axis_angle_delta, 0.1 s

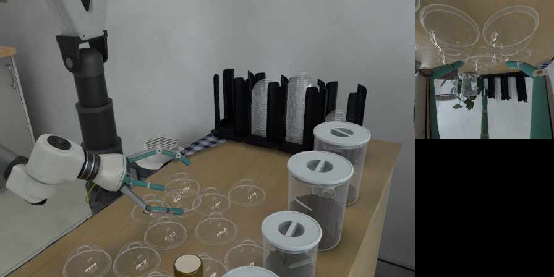R 502 -236 81, 45 73 -51, -61 67 43, 117, tips 0 -66 200, 56 32 200, -56 32 200. Base. Camera 1008 -868 579, -49 76 -42, 85 52 -4

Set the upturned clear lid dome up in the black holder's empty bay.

position: 0.9 1.6 -1.4; rotation: -0.91 0.05 -0.41 0.2; gripper: 11.3; thumb: 0.0 0.0 0.0; index: 0.0 0.0 0.0; middle: 0.0 0.0 0.0
base: 0.0 0.0 0.0
